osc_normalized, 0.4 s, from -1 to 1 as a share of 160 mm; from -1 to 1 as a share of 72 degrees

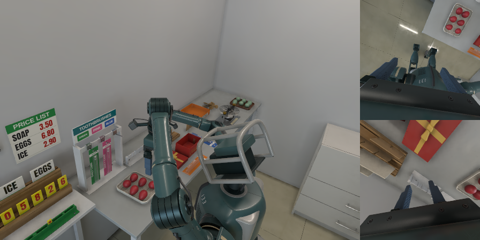R 574 -420 159, 31 -5 -95, -58 78 -23, 44. L 294 117 475, 0 0 -100, 0 -100 0, 110. Base. Camera -9 734 1040, 31 -81 -50, -92 -39 8

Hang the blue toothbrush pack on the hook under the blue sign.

[-0.090, -0.383, -0.036, 0.083, 0.154, -0.298, 0.20, 0.000, 0.000, 0.000, 0.000, 0.000, 0.000, -1.00, 0.000, 0.000, 0.000]
